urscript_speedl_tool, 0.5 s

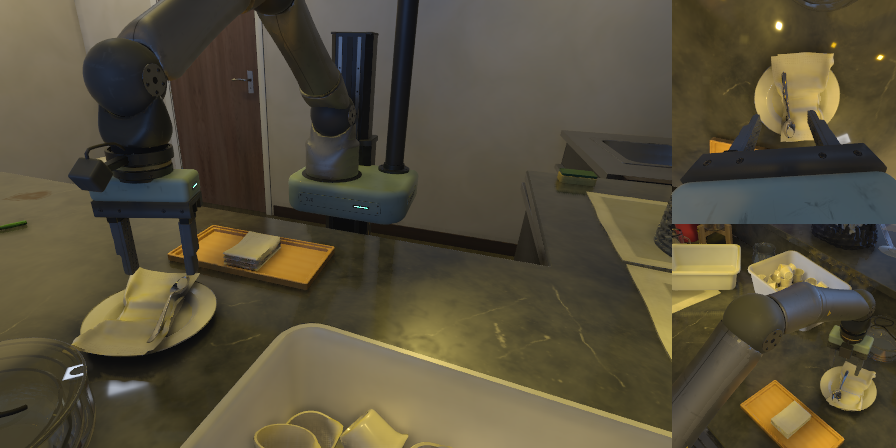R -220 251 424, 0 100 0, -100 0 -2, 66. Camera 346, 1 41 91, 100 -2 0

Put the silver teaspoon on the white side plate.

speedl(in_tool([-0.032, -0.013, -0.079, 0.00, 0.00, 0.00]), a=5)
rq_move(47)
